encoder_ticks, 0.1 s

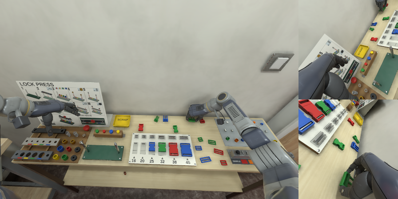R joints 34 59 -62 38 89 -72 -98, 611 -239 830, 17 -1 -99, 9 100 0, 21, tips 15 21 124, 15 71 126, 7 44 68, -9 40 61, -21 39 55. L joints 79 50 -45 107 71 -102 -25, 408 366 1044, 0 0 -100, -87 50 0, 96, tips 15 12 123, 21 -106 124, 4 -106 125, -13 -107 122, -28 -104 102. Torso joints 616. Base. Camera 116 4 1481, 71 3 -70, 5 -100 0
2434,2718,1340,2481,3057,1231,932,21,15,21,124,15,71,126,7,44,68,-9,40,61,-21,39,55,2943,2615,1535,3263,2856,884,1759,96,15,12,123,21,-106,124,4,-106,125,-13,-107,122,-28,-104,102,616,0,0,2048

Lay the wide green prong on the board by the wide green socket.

2494,2697,1309,2627,3030,1219,1022,6,16,36,121,16,56,123,7,44,66,-9,40,58,-21,39,54,2944,2615,1536,3263,2857,883,1759,96,15,12,123,21,-106,124,4,-106,125,-13,-107,122,-28,-104,102,616,0,0,2048
